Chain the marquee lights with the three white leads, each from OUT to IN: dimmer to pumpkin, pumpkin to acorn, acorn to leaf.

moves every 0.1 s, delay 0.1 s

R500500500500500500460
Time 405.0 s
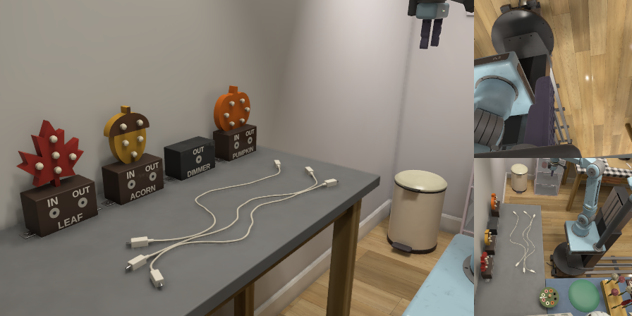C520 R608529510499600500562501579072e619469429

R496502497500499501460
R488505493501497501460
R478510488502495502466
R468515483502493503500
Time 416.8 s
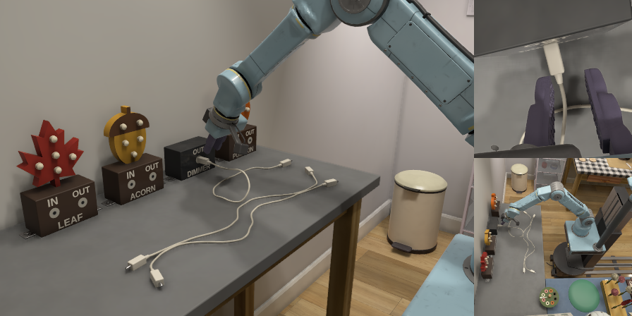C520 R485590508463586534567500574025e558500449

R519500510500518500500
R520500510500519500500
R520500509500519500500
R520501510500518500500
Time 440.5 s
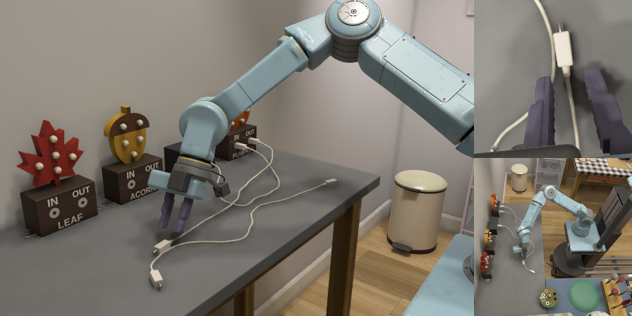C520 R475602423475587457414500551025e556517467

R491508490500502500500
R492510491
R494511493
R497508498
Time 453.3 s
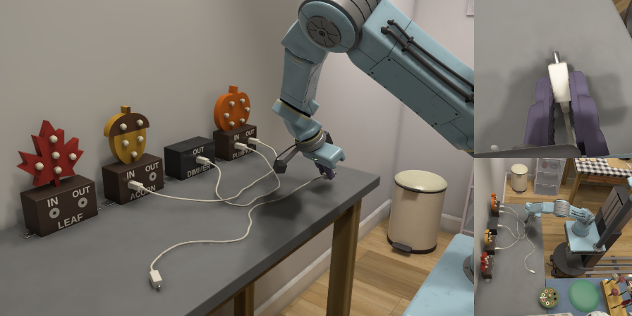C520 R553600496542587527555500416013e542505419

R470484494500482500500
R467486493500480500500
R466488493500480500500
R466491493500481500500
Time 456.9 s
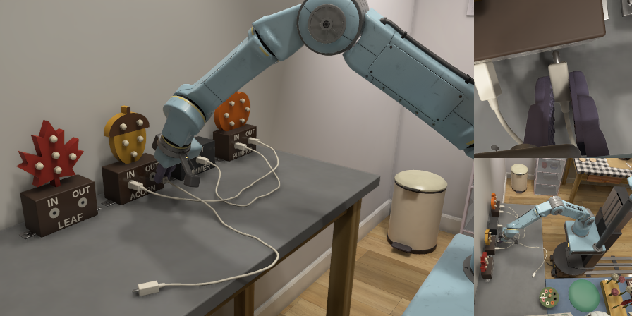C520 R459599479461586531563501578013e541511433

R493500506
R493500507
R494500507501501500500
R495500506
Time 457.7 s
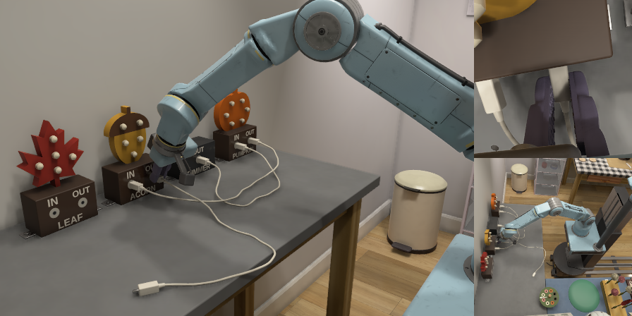C520 R456599480462587531563500577013e540513434

R503500500500500500500
hold
hold
R503500500500501499512
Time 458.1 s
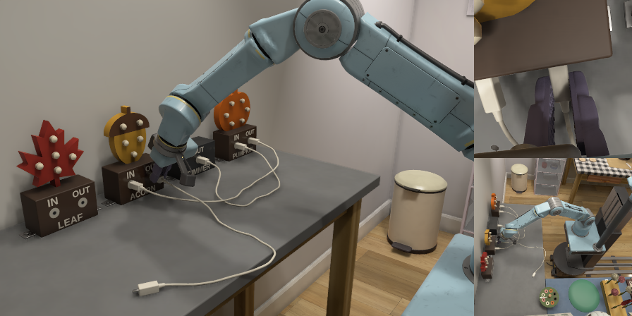C520 R456599480460586531563500578013e540512434

hold
hold
hold
R502496499
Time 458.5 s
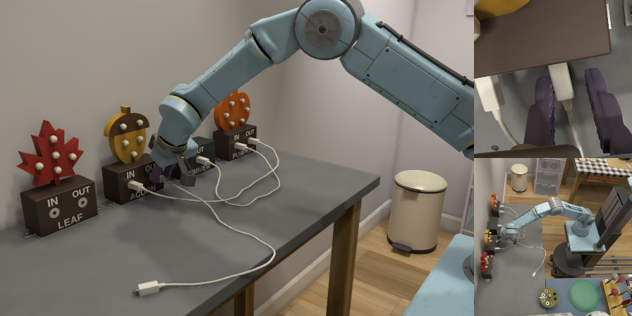C520 R457599480461586532563500578025e540512434

R503488496
R507480487500499500500
R510477476500498500500
R511482465500494500500
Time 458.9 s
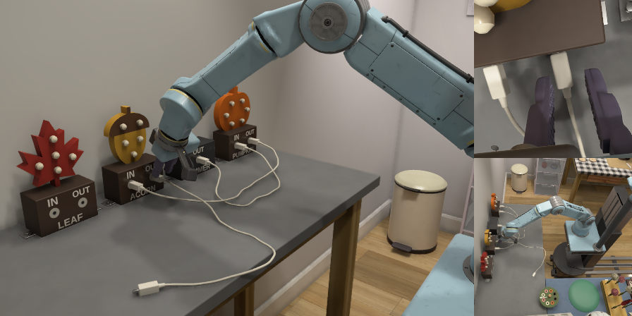C520 R458594477461587531563500578025e542508432

R511492455500488500500
R510498448500484500500
R509500447500483500500
R509501446500482500500
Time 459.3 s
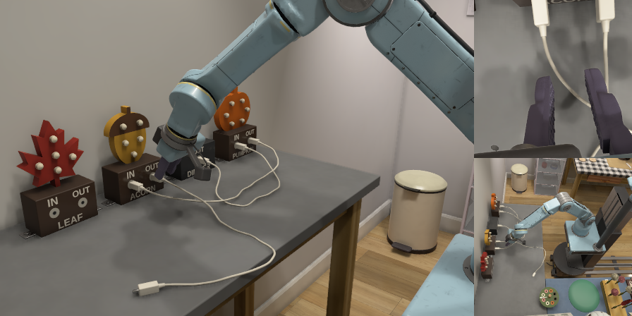C520 R463589459456586525550500587025e549498424

R510501446500482500500
R510501446499482499500
R509500447499482499500
R509501447500482500500
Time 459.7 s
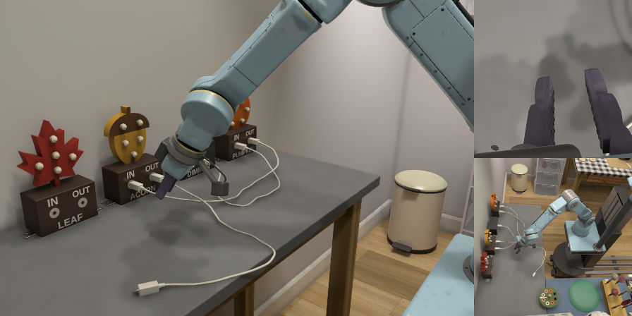C520 R468590432451587511522500598025e555492419

R510500445500482500500
R510502447500482500500
R510505449499482500500
R509512452499482500500
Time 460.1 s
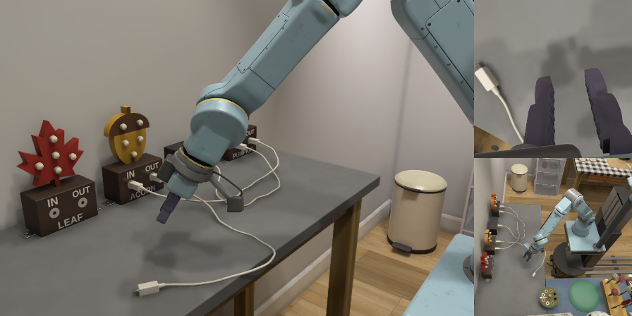C520 R472590412450587499498500600025e557489416

R508520459500482500500
R506522468500484500500
R505519478500487500500
R503513489500491500500
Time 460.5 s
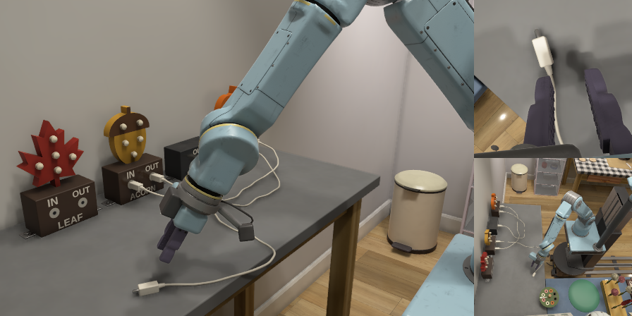C520 R476597394452587486472500596025e554492415

R501506496
R500501499499499500500
hold
hold
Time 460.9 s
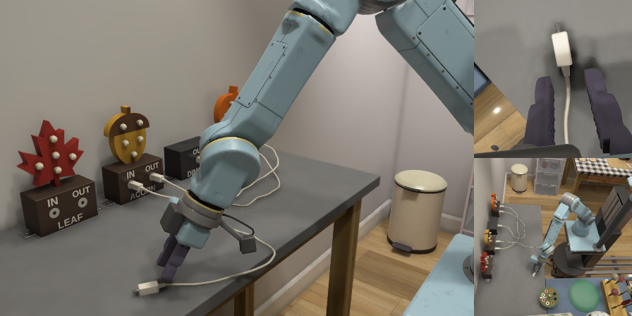C520 R477601391453586482464500593025e551495417

R496502499499500502500
R491505498498500505500
R488509497498500506500
R487511496498500506500
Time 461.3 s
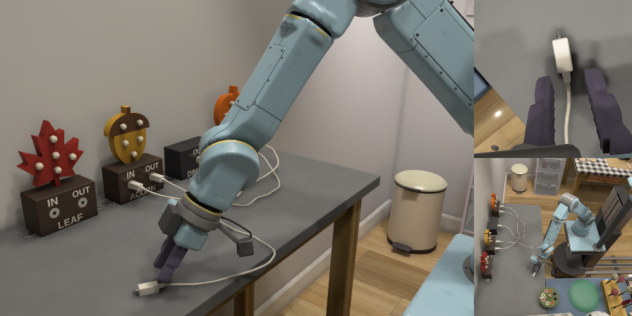C520 R474602390449584480464501593025e549497417

R489511497499500504500
R493511500
R497506500
hold
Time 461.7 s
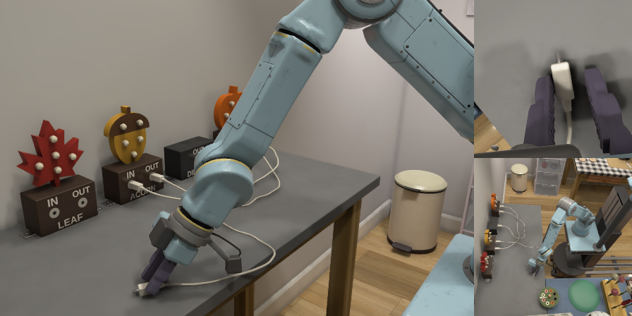C520 R470607389446581479464500593025e546500415

hold
R500500500500500500475
hold
hold
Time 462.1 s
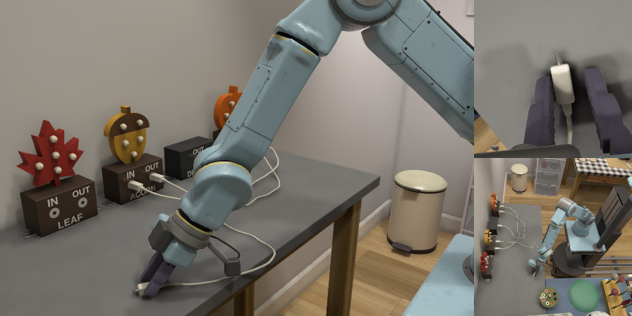C520 R470607389446581479464500593021e545500415

hold
hold
hold
hold
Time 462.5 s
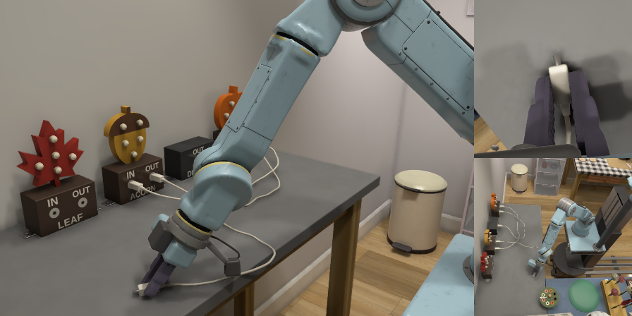C520 R470607389446581479464500593013e545500415

hold
R498491502
R495482504500501500500
R488480511500505500500
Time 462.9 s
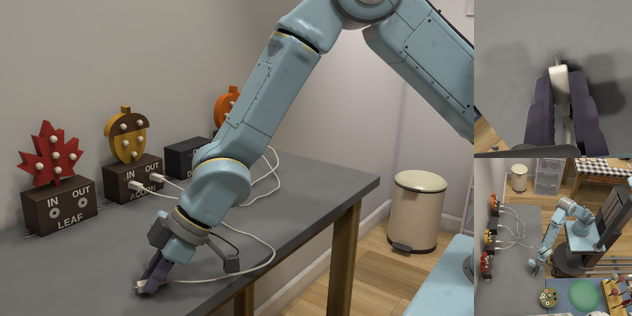C520 R469603390446581479464500593013e547499416

R480484517500510500500
R473487523500515500500
R470491525500518501500
R469495526500519501500
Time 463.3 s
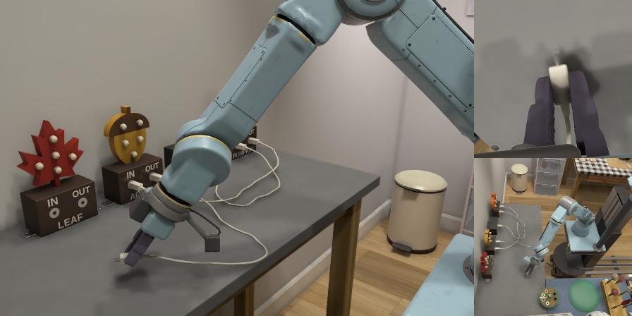C520 R459598399442581490484500599013e546499413

R468497527501519500500
R469499527501519500500
R469500526500520500500
R469500527500520500500
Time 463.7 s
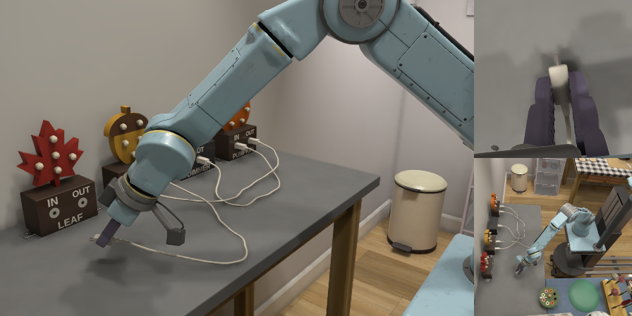C520 R447597409442581505509500600013e542504407

R470500527500520500500
R470501526501519500500e481531491
R472501525501519500500
R475503524500520500500
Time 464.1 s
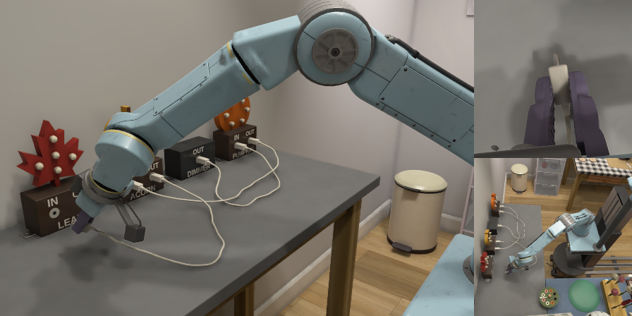C520 R433597420446581522537500593013e534516401

R479504519500518500500
R484505514501516500500
R490504510501512501500
R495502505500507501500
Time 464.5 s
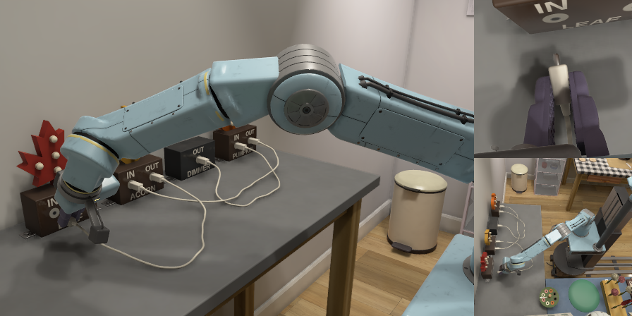C520 R425599427454581535560500580013e526532399

hold
hold
hold
R497500504
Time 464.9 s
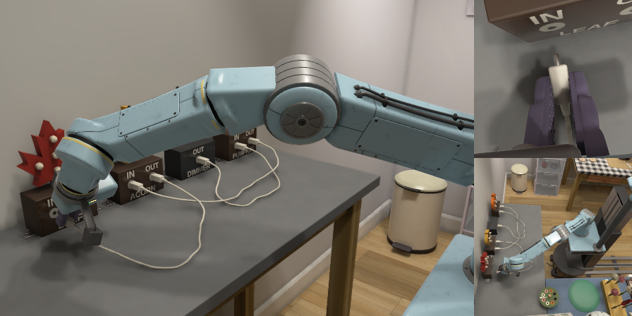C520 R424599428455581537563500578013e525535399

R493500507
R492500508
R493499506501499501500
R494500506
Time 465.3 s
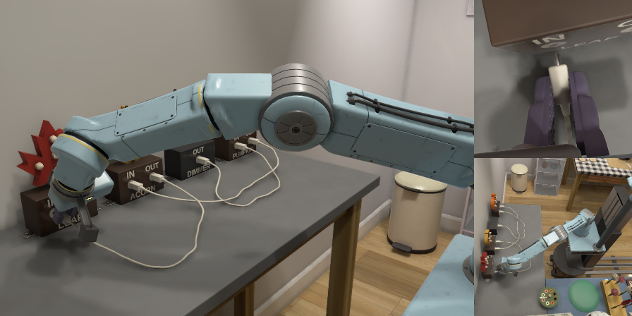C520 R421599431455581537563500578013e524539402

R494500505500500500500
R494500505
R493500506
R492500507
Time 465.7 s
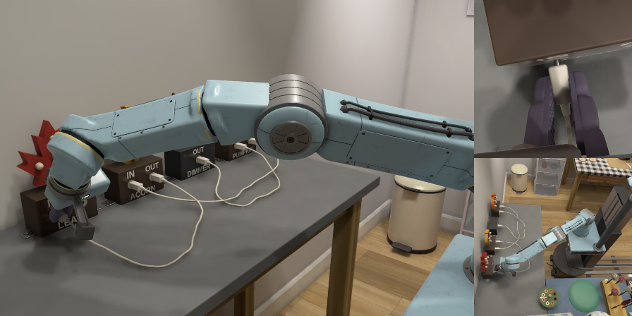C520 R419599432455581537563500578013e522544405

R492500507
R494500506
hold
R498500503
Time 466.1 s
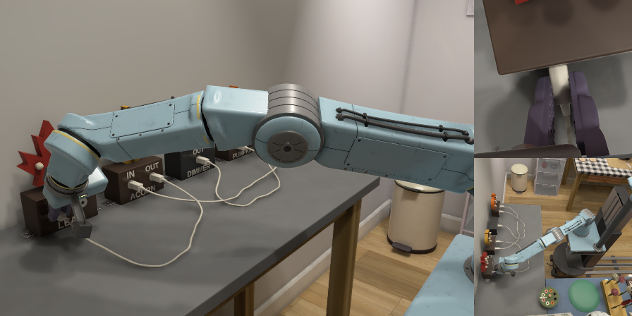C520 R419599433456582537563500577013e521547406

R501500500
R502500499
hold
hold
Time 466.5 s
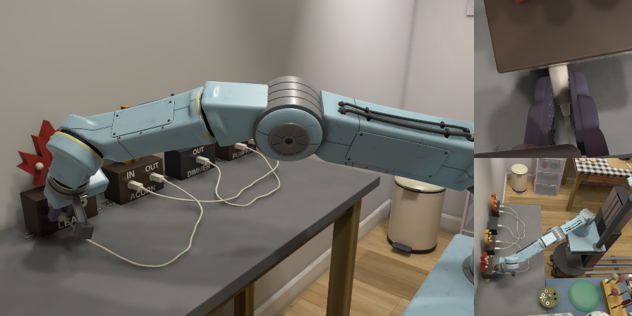C520 R419599433454581537562500578013e522544405

R501500500500501500521
hold
hold
hold
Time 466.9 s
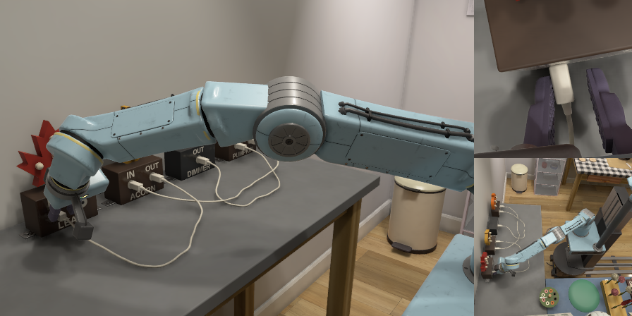C520 R419599433454581537563500578032e522544405

R501499500
R503493498
R505485494
R511475489
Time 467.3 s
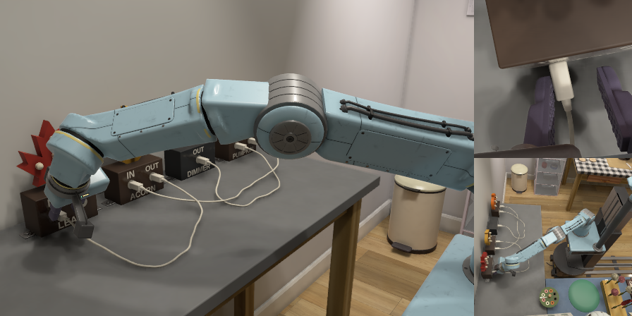C520 R420597432454581537563500578034e522542404

R517471486
R520466484
R520468485
R516475489
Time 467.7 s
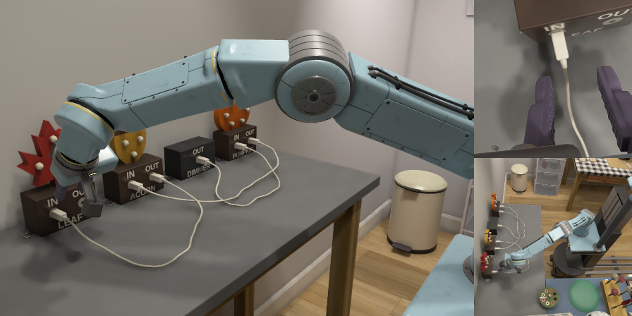C520 R427584426454581537563500578034e528527398

R511483492
R504492496
hold
hold
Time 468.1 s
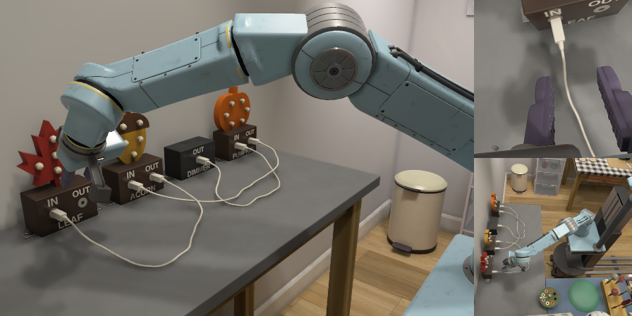C520 R431578423454581537563500578034e533519395

hold
hold
hold
hold
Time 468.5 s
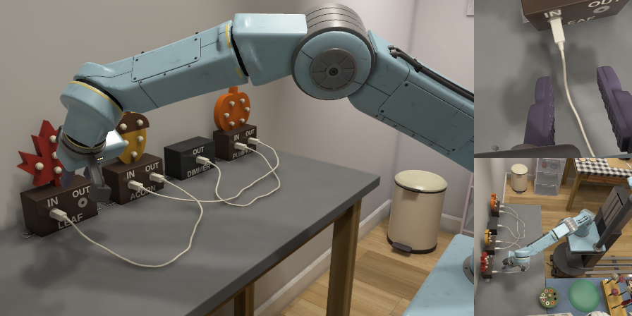C520 R431578423454581537563500578034e533519395

hold
hold
hold
hold
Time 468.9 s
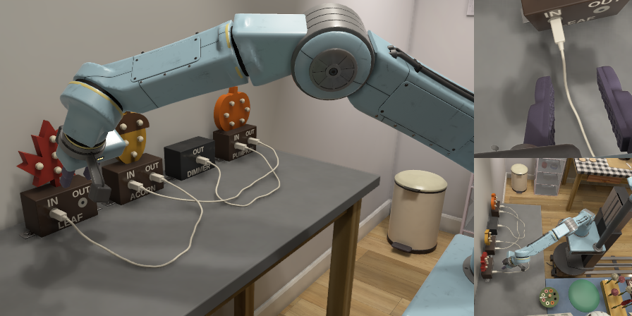C520 R431578423454581537563500578034e533519395

done
